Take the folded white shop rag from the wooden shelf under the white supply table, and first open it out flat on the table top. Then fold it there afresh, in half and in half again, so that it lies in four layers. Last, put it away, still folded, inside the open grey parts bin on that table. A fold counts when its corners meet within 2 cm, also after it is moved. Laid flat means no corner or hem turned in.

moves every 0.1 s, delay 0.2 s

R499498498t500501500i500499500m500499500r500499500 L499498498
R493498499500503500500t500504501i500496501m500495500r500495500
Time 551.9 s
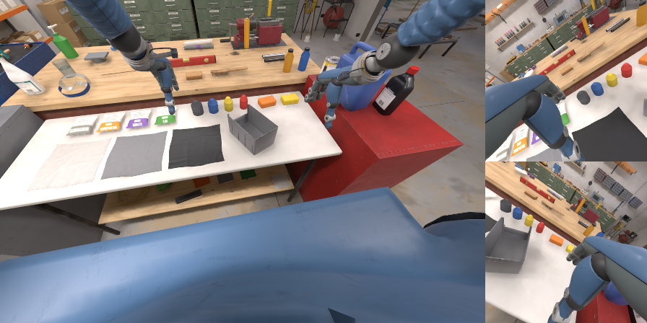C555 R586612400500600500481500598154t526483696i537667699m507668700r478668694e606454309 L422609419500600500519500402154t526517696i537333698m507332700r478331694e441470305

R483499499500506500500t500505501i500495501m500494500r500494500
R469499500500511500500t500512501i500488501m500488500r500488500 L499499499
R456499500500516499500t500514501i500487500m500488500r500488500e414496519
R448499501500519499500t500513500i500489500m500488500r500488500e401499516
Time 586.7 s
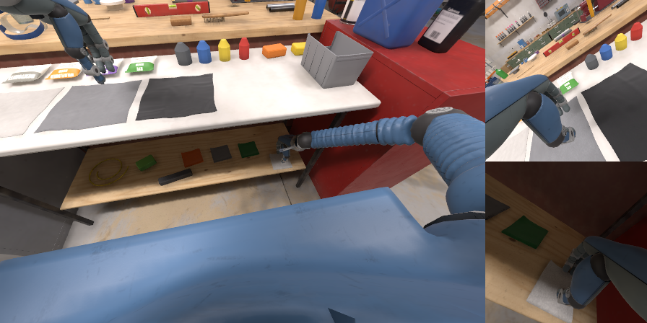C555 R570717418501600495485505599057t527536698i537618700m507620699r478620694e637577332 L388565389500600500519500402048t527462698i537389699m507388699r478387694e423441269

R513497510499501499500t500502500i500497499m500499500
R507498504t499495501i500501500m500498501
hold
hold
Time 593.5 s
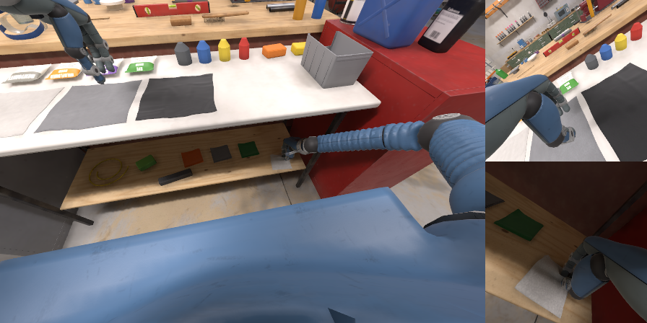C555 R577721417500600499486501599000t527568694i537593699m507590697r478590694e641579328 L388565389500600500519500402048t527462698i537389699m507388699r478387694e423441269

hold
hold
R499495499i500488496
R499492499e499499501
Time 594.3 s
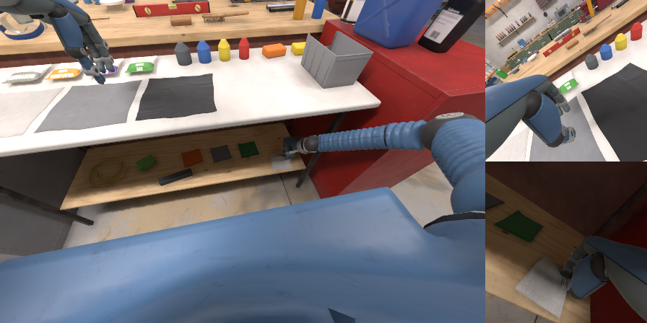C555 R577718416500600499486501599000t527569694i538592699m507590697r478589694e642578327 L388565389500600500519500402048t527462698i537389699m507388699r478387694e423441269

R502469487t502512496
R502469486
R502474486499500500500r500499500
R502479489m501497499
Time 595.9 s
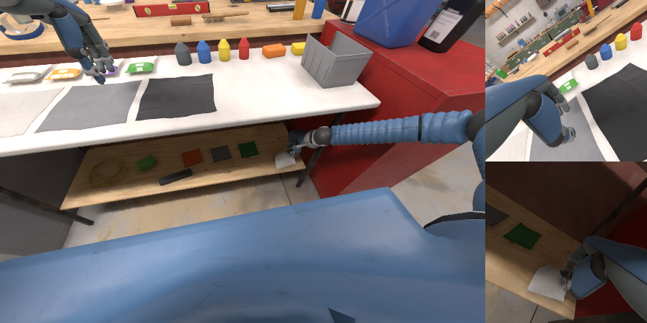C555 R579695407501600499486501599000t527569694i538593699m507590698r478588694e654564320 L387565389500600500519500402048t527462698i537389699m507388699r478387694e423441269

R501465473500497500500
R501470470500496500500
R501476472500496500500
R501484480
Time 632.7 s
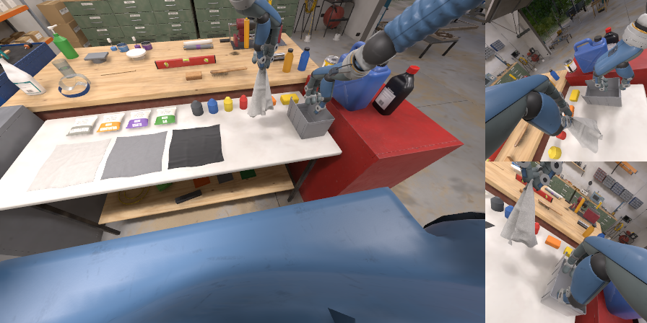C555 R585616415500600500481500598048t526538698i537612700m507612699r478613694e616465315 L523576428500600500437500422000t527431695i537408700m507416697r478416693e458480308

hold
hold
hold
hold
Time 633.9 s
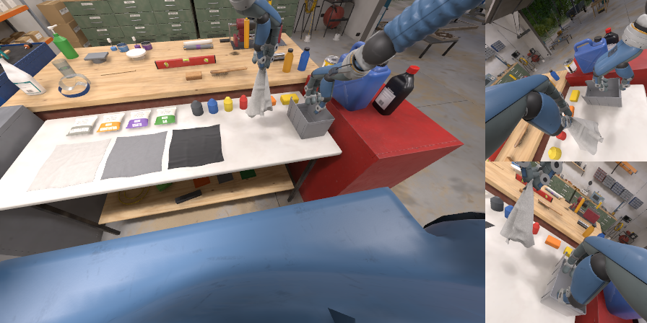C555 R585616415500600500481500598048t526538698i537612700m507612699r478613694e615465316 L523576428500600500437500422000t527431695i537408700m507416697r478416693e458480308

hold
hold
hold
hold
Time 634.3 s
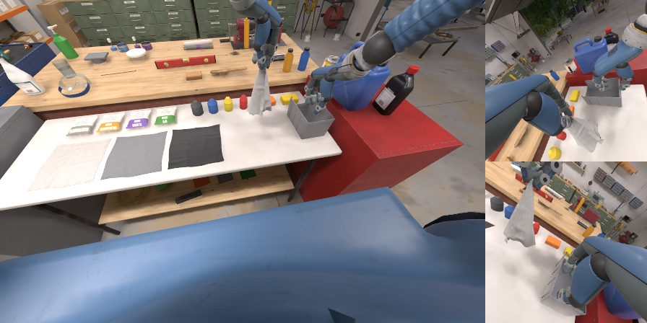C555 R585616415500600500481500598048t526538698i537612700m507612699r478613694e615465316 L523576428500600500437500422000t527431695i537408700m507416697r478416693e458480308

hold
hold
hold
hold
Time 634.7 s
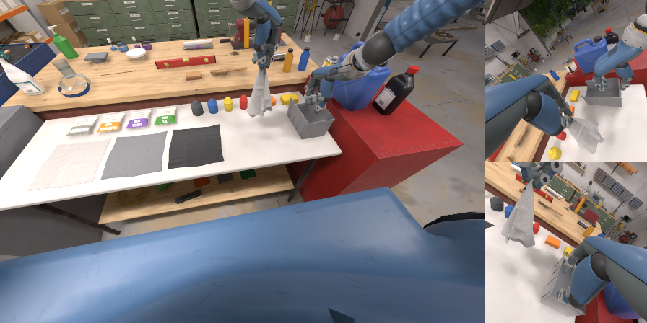C555 R585616415500600500481500598048t526538698i537612700m507612699r478613694e615465316 L523576428500600500437500422000t527431695i537408700m507416697r478416693e458480308

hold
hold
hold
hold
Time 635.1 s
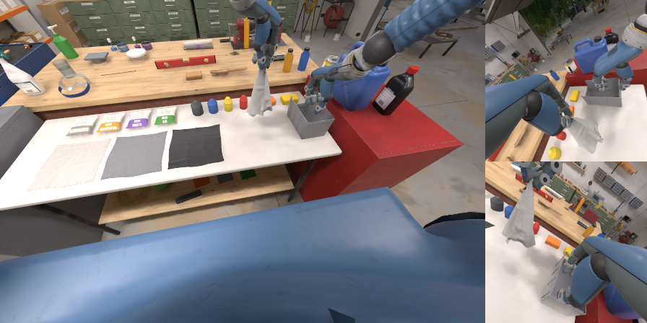C555 R585616415500600500481500598048t526538698i537612700m507612699r478613694e615465316 L523576428500600500437500422000t527431695i537408700m507416697r478416693e458480308

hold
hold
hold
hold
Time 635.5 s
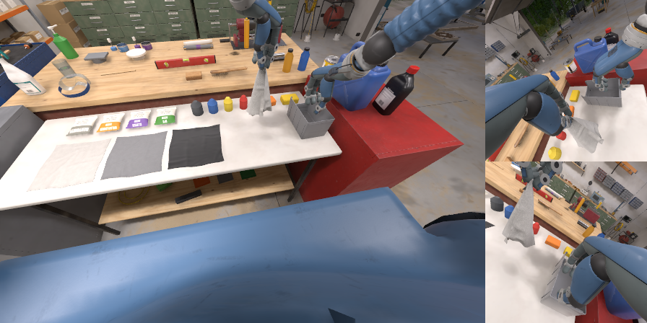C555 R585616415500600500481500598048t526538698i537612700m507612699r478613694e615465316 L523576428500600500437500422000t527431695i537408700m507416697r478416693e458480308

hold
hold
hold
L500499498500496500500
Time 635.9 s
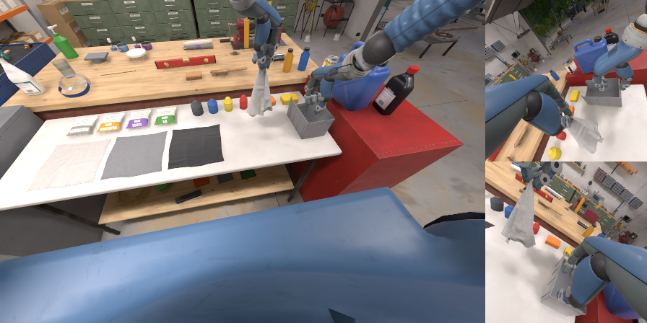C555 R585616415500600500481500598048t526538698i537612700m507612699r478613694e615465316 L523576428500600500437500422000t527431695i537408700m507416697r478416693e458480308

L502501497500492500500e513510502
L505503496500486500500e514507500
R500498498 L507505495500481501500e512507500
L509505495501478501500e509507502
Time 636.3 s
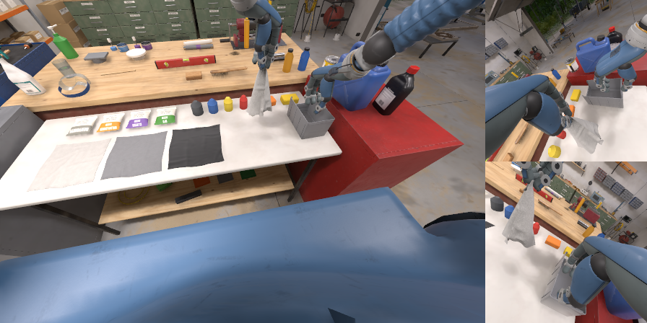C555 R585616415500600500481500598048t526538698i537612700m507612699r478613694e615465315 L524577428500600500441500419000t527431695i537408700m507416697r478416693e459480308

R500498499 L510506495501477500500e507510505
R500498499 L511506495501477500500e506513507
L511506495501477500500e505518511
L511506495500477500500e504522514
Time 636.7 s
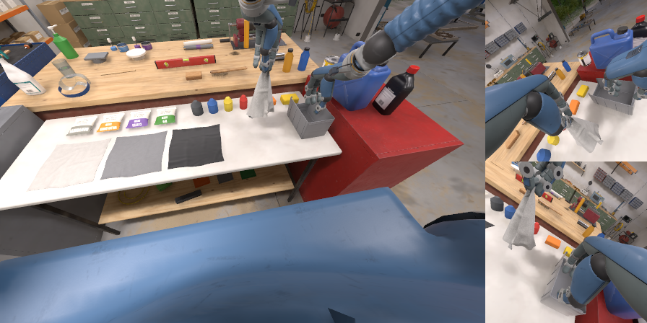C555 R586616415500600500481500598048t526538698i537612700m507612699r478613694e615465315 L527580427500600500463500407000t527431695i537408700m507416697r478416693e462478306

R500498499 L510506496500477500500e503527517
L510506496500477500500e502532520
R500498499 L510505496501477500500e502538523
L510506496501477500500e501545525
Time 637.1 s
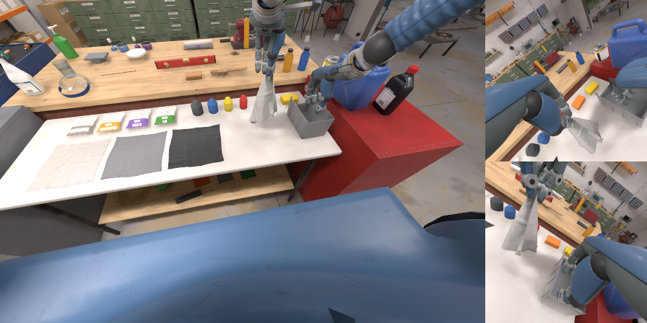C555 R586616415500600500481500598048t526538698i537612700m507612699r478613694e615465316 L531582426500600499490499401000t527431695i537408700m507416697r478416693e463481307

L509506496501477500500e502552527
L506508495500477500500e503559527
L502511494499478499500e502564527
R498498499 L492519492499482499500e498553522
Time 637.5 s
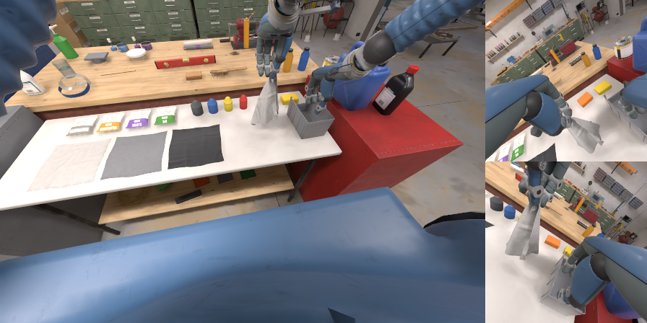C555 R586616415500600500481500598048t526538698i537612700m507612699r478613694e615465316 L535585425499600501517501401000t527431695i537408700m507416697r478416693e462490313

R497498500 L483527490499487499500e493536516
R492498500 L476532488499492500500e488521511
R487499500 L474532486499494500500e486513508
R485500500 L472531485499497500500e482510508
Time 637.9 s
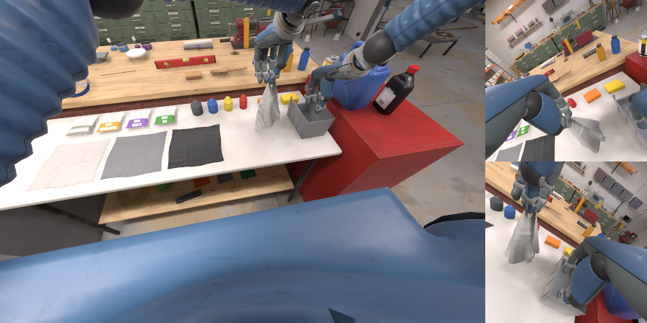C555 R585616415500600500481500598048t526538698i537612700m507612699r478613694e615465315 L532591423500600501537501407000t527431695i537408700m507416697r478416693e460503319

R485500500500499500500 L471531485499500500500
R485500501500498500500 L470531485499502500500
R484500501 L469530485499503500500
R482500501 L468529484499503500500
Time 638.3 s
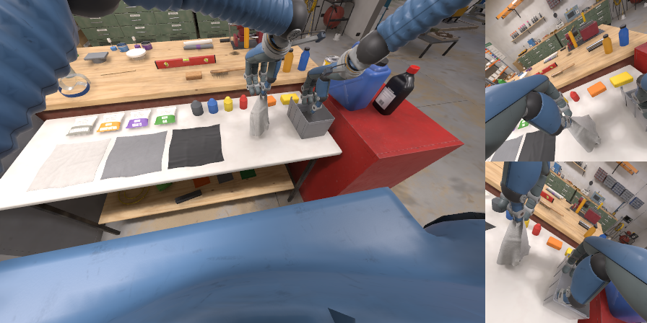C555 R581616416500600500480500598048t526538698i537612700m507612699r478613694e612465317 L524602419500600501539501408000t527431695i537408700m507416697r478416693e452503321

R481501501501498500500 L468529484e474509507
R480501501 L468529484499502500500
R479502501 L468530485499502500500
R477503501500498500500 L468530485499503501500
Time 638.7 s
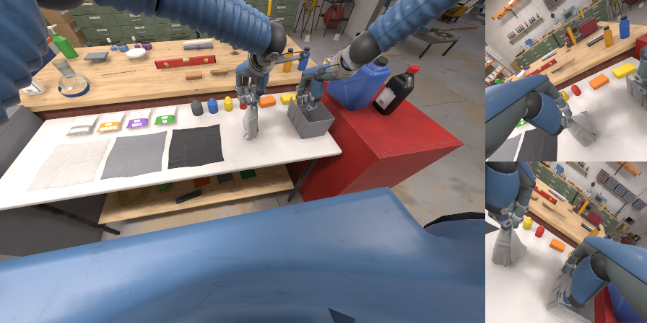C555 R576617417500600500478500598048t526538698i537612700m507612699r478613694e609465319 L514613415501600501536501407000t527431695i537408700m507416697r478416693e442501322

R476503501m500499500 L469529484498503501500e477513505
R474504501500498500500 L469527485499506501500
R472505501500498501500m501500500r500499500 L469526485499509500500
R469507502501497501500t500501500i500499500m500499500 L469525485499513500500
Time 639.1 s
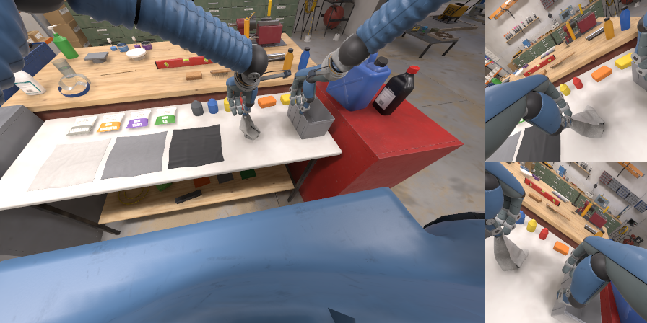C555 R568619418501600500476500597048t526538698i537612700m507612699r478613694e606466322 L504623410500600501533501405000t527431695i537408700m507416697r478416693e433502323

R467508502501497501500m499500500r500499500 L470525485499515500500
R466510502501496500500t501504500i500498500m500499500 L471524485499516500500
R464510502500496500500t500501500i500499500r500499500 L471524486500517500500e463514500
R464511502500496500500 L470523486500517500500
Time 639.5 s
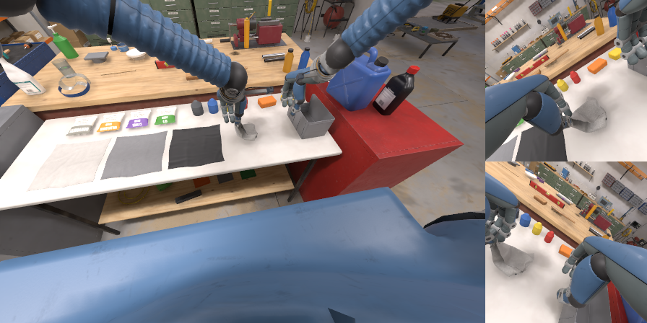C555 R559622419500600500473500596047t526538698i537611700m507611699r478612694e601468326 L494632406500600501518501402000t527431695i537408700m507416697r478416693e422503323

R463510503t500501500r500499500 L470524485499517500500
R463511502501497501500t500500499m500499500 L470524485499517500500
R462511502501497501500t500501500m499500500r500499500e482520519 L470524485499517500500
R463512502501496500500i500499500m500499500e481521519 L471523486500517500500
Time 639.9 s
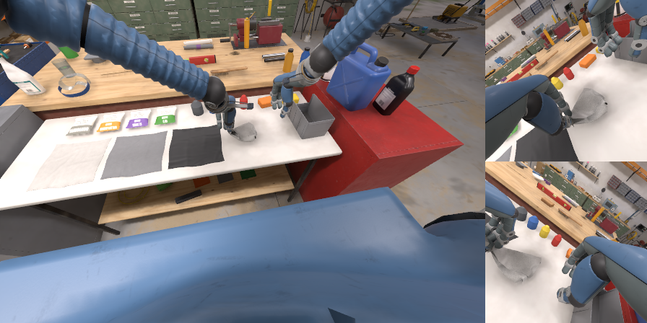C555 R547626420501600500470501595044t526540698i537610700m507611699r478611694e594471331 L485641402500600501498501400000t527431695i537408700m507416697r478416693e409505322

R464511503501496500500m500499500e479520518 L471523486500516500500
R469509502e480518516 L475520487500514499500
R475506501501498501500e484515513 L480515490500511499500
R485503500e490512509 L488508493
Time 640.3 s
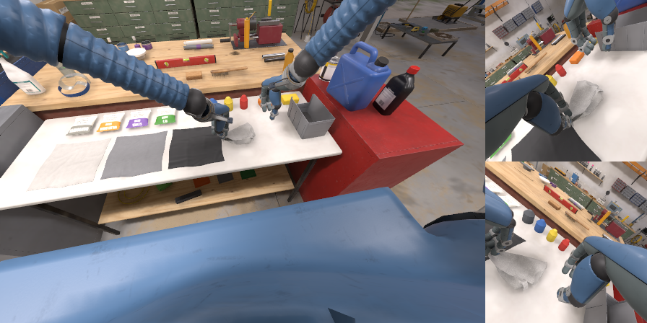C555 R535631421501600500466500594043t527541698i537609700m507610699r478610694e588476336 L476649397500600501478500402000t527431695i537408700m507416697r478416693e397509320

L494503495499503500500
hold
hold
hold
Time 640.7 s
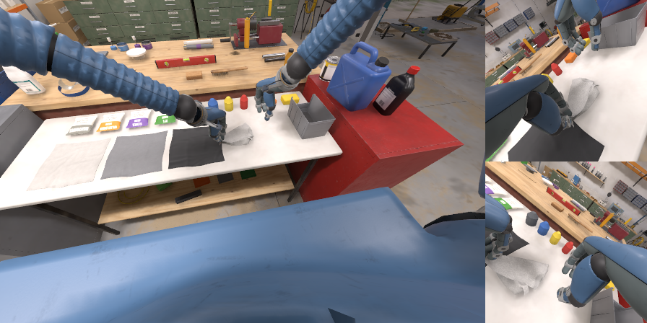C555 R530632422501600500464500593043t527541698i537609700m507609699r478610694e584478338 L472652395501600500470501405000t527431695i537408700m507416697r478416693e391512319

L499499499
hold
R496502498500499500500
R490509497
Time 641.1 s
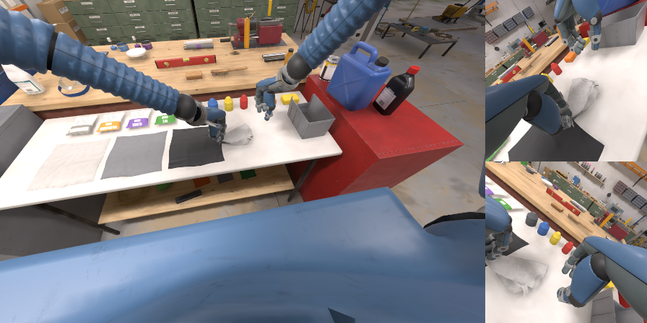C555 R530632422500600501464500593043t527541698i537609700m507609699r478610694e585478338 L472652395500600500470500405000t527431695i537408700m507416697r478416693e391512319

R480520496499497499500
R470531495498496499500
R463538495498495499500t500499500i500501500m500501500
R460542494498495499500
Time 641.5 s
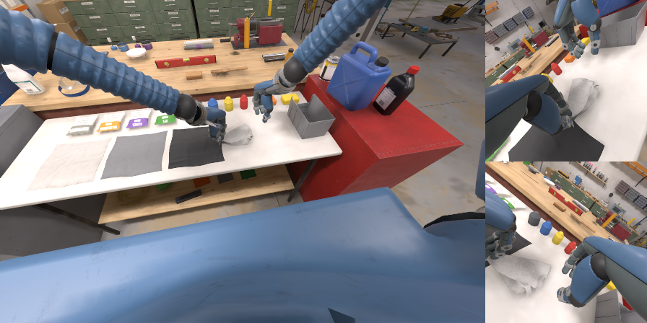C555 R527636422500600500463501593043t527541698i537609700m507609699r478610694e584481340 L472652396500600500470500404000t527431695i537408700m507416697r478416693e391512319

R464541494499496499500
R471537495500497500500
R480531496500498500500
R490523497
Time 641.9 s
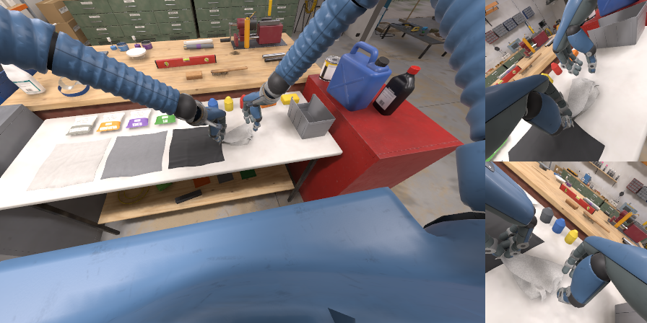C555 R515650420502600496458505590044t526540698i537610700m507610699r478610694e573491346 L472652396500600500470500404000t527431695i537408700m507416697r478416693e392512319

R496514498
R499506499
hold
R500499499
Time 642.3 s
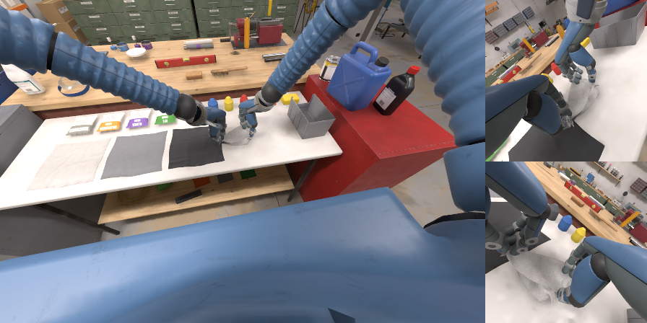C555 R511658419503600496456505590044t526540698i537610700m507610699r478610694e569498349 L472652395500600500470500404000t527431695i537408700m507416697r478416693e391511319

hold
hold
hold
hold
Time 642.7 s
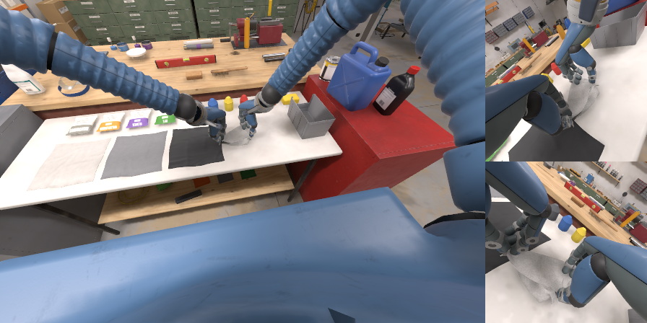C555 R511659419502600496456504590045t526540698i537610700m507610699r478610694e570500350 L472652395500600500470500404000t527431695i537408700m507416697r478416693e391511319

R501498499
hold
hold
R501502499
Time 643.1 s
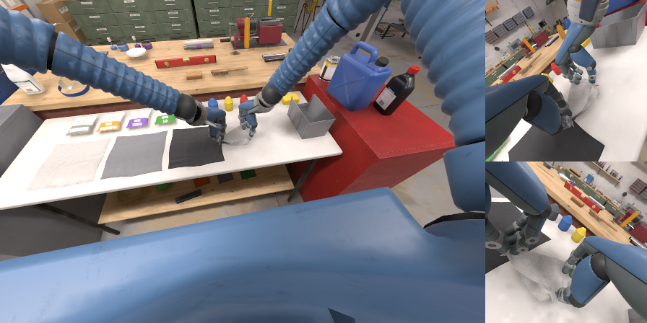C555 R511659419502600496456504590045t526540698i537610700m507610699r478610694e571500350 L472652395500600500470500404000t527431695i537408700m507416697r478416693e391512319

R502506499
R502506499
hold
hold
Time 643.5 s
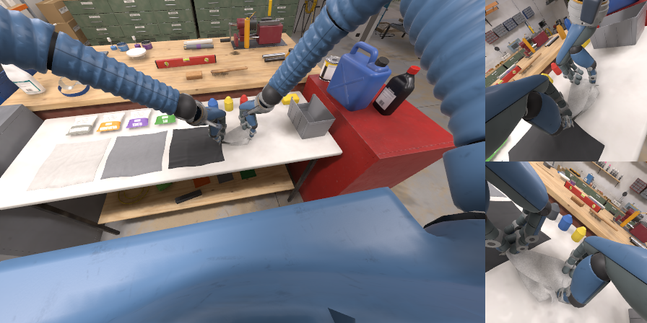C555 R512660419502600496456505590045t526540698i537610700m507610699r478610694e571500350 L472652396500600500470500404000t527431695i537408700m507416697r478416693e391511319

hold
hold
hold
R500500499
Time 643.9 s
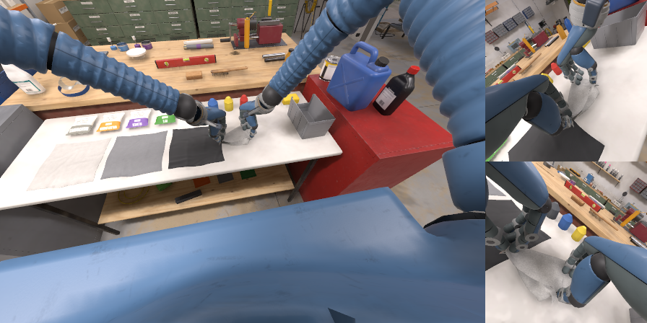C555 R512661420502600496456504590044t526540698i537610700m507610699r478610694e572502350 L472652395500600500470500404000t527431695i537408700m507416697r478416693e391512319

R500502499
hold
hold
hold
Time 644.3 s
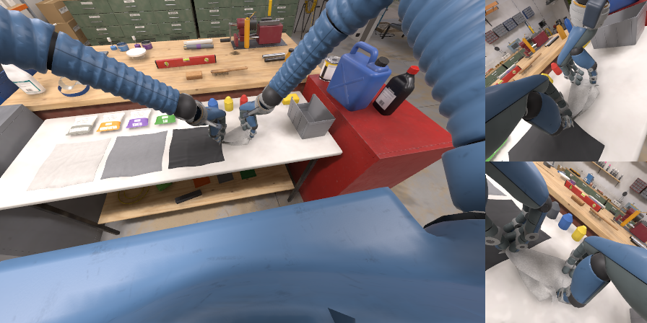C555 R512661420502600496456504590044t526540698i537610700m507610699r478610694e572502351 L472652396500600500470500404000t527431695i537408700m507416697r478416693e391512319

hold
hold
R500501499
R500502499
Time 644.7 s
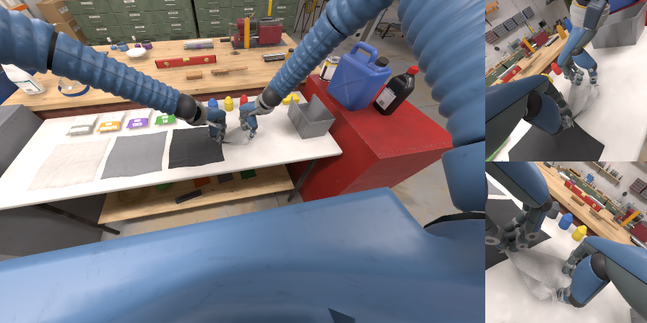C555 R512662420502600496456504590044t526540698i537610700m507610699r478610694e572502351 L472652396500600500470500404000t527431695i537408700m507416697r478416693e391512319

Rm500500501
R500501498
hold
hold
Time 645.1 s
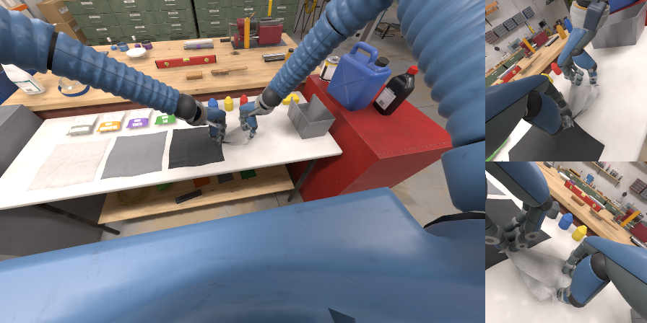C555 R512662420502600497456504590044t526540698i537609699m507609699r478610694e572503351 L472652396500600500470500404000t527431695i537408700m507416697r478416693e391512319

R500500498500500500500
Rt500501500m500500501r500498500
R500499499t500504499i500499500m500499500r500494500
R499499500t501509498i500496499m500498499
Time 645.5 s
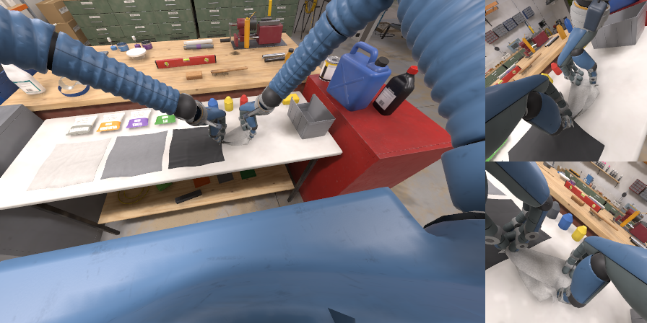C555 R512662420502600497456504590043t526540698i537610699m507609700r478610694e572503351 L472652396500600500470500404000t527431695i537408700m507416697r478416693e391512319

R499500501t501515497i500492499m500496499
R498500501t501520495i500489497m500494498
R498499501t501518496i500490498m500494499r500499500
R498499501499500500500t501513497i500492498m500495499r500497500
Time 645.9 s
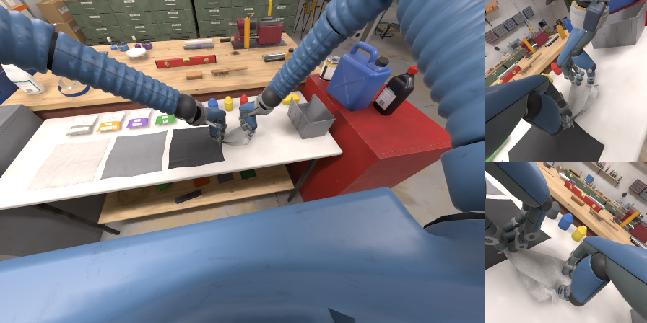C555 R511662421502600497456504590028t527551696i537604699m507606699r478605694e572503351 L472652396500600500470500404000t527431695i537408700m507416697r478416693e391512319

R499498502t501507498i500494499m500496499r500496500
R499498503t500505499i499495500m500496500r500495500
R499498503500500499500t500504499i499496500m500496500r500496500
R498498502i500497500m500496500r500497500
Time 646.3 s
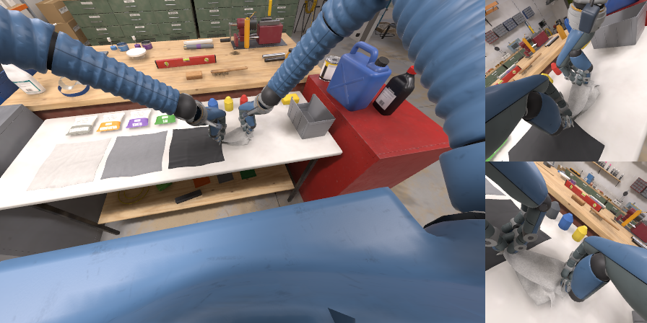C555 R511662421502600496456505590003t529567692i537594696m507599697r478601694e570503351 L472652395500600500470500404000t527431695i537408700m507416697r478416693e391511319

R498498502499500499500t500504499i500495499m500496500r500497500
R498498502t500505499m500497500r500497500
R498498502t500506499i500494499m500497500r500497500
R499498503499500499500m500497499r500497500
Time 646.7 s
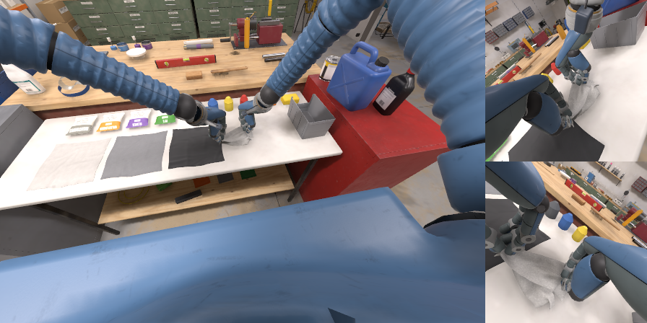C555 R510662422503600495456506590000t528569692i537592697m507594697r478597694e567503351 L472652395500600500470500404000t527431695i537408700m507416697r478416693e391511319

R498498502t501507498i500493498r500497500
R498498502499500499500t501508498i500492498m500497500r500497500
R499499502499500499500
R499499502498500499500i500491497r500498500
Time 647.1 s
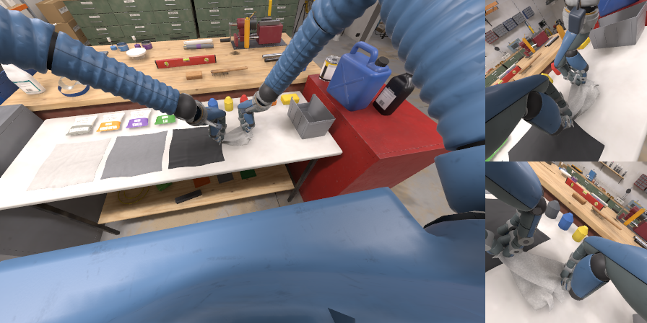C555 R510662423503600493456508589000t528570693i537592698m507591696r478593694e563502350 L472652395500600500470500404000t527431695i537408700m507416697r478416693e391511319

R499498502t501509497i499490497m500498500r500498500
Rm500498500r500498500
Rt501509497r500498500
R500499498t501510497i500489497m500498500r500498500
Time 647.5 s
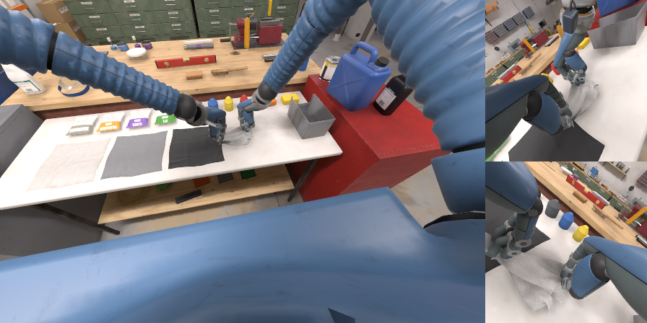C555 R509662424504600491456510589000t528570693i537592699m507588697r478590694e558502350 L472652395500600500470500404000t527431695i537408700m507416697r478416693e392511319

hold
Ri500488496
Rt502511496m500498499r500498500
Ri499488495m500497499
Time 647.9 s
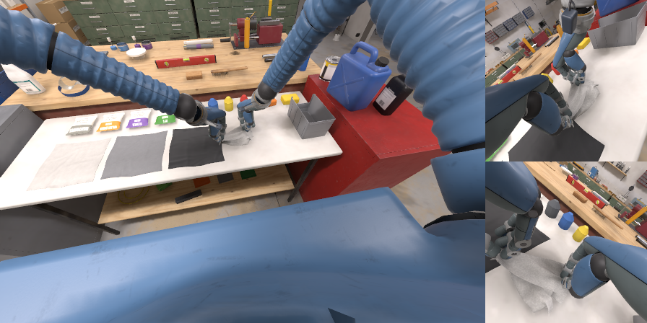C555 R509662424504600491456510589000t527571693i537591699m507587697r478588694e558502349 L472652395500600500470500404000t527431695i537408700m507416697r478416693e391511319

hold
Ri499488496
R500496499
R500492499
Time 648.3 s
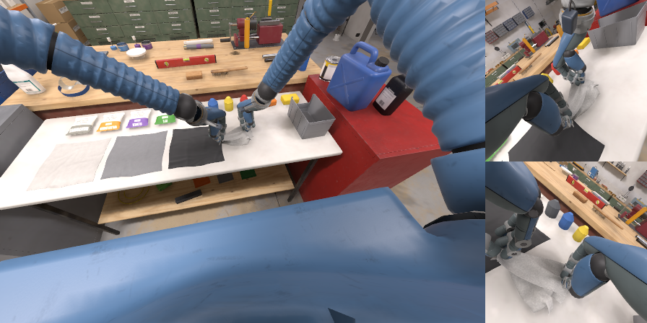C555 R509662424504600491456510589000t527572693i537591699m507586697r478587694e558502349 L472652395500600500470500404000t527431695i537408700m507416697r478416693e392512319

R500487499
R501483499t502511496i500488495
R501480498
R501478498
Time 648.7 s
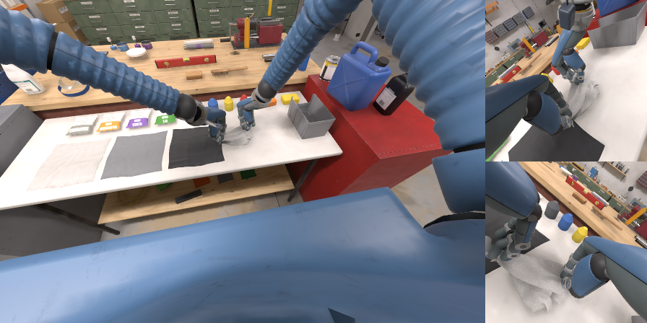C555 R509660425504600491456509589000t527572694i537590699m507586697r478587694e557501349 L472652395500600500470500404000t527431695i537408700m507416697r478416693e391511318

R501475499i499488496
R501475499
R500477499
R500482498r500499500
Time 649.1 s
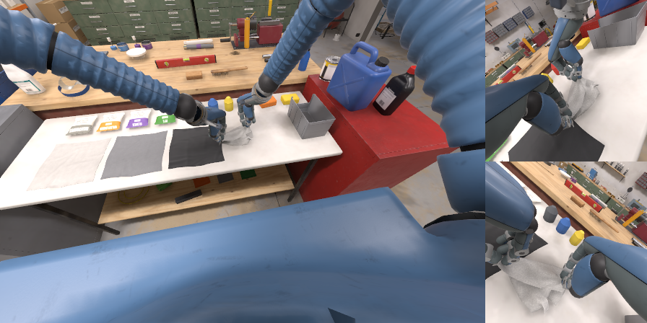C555 R509653425504600492456509589000t526572693i538590699m507585697r478587694e556495346 L472652395500600500470500404000t527431695i537408700m507416697r478416693e392511319

R500488498
Rt503511496
hold
Ri499488495
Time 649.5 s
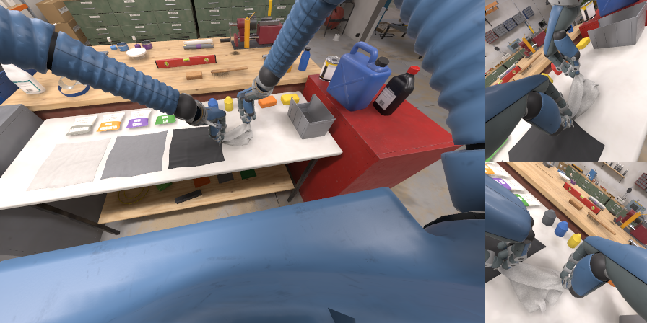C555 R509647425504600491456510589000t526572693i537590699m507585697r478586694e555490344 L472652396500600500470500404000t527431695i537408700m507416697r478416693e392511319

Rm500498499
hold
hold
R502491500501501500500 L501491502
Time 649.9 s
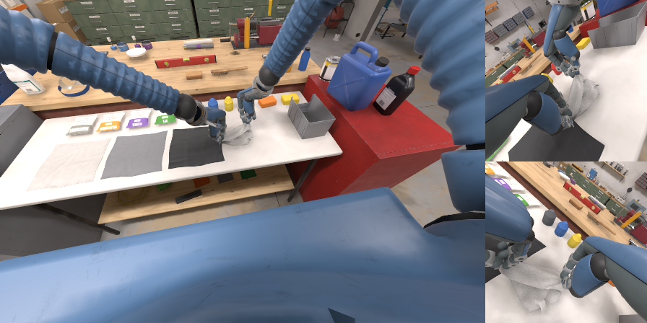C555 R509647424504600491456510589000t526573693i537590699m507586697r478586694e554490343 L472652395500600500470500404000t527431695i537408700m507416697r478416693e392511319

R505483502502502500500 L502481505
R509471504503503501500 L505467511
R511463505503503501500 L506457514500499500500
R513458506503503501500 L508451517
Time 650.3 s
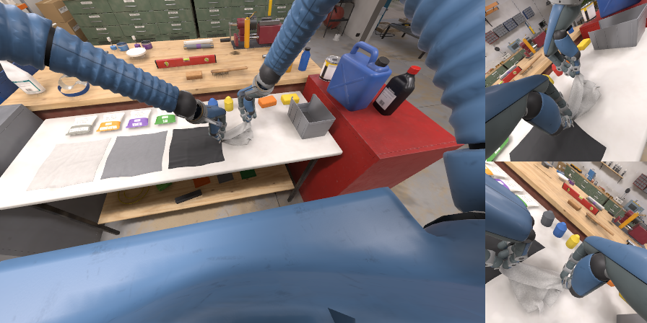C555 R510644425504600493457508590000t526573693i537590699m507586697r478586694e554488342 L473649397501600500470500404000t527431695i537408700m507416697r478416693e392510318

R514456507503503502500 L508449519
R515457508503504502500 L508450520
R515458510503504502500 L508452522501499501500
R516459512503504501500 L509453525e524481498
